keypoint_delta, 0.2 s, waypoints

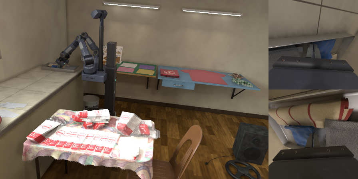R -933 785 2708, -43 90 -9, 90 42 -10, 3. L -943 785 2610, -40 90 18, -90 -42 10, 3. Base. Camera 823, 3 36 93, 100 -8 0

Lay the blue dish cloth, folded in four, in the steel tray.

R503506500503502499495498500 L503505500503502499495498500
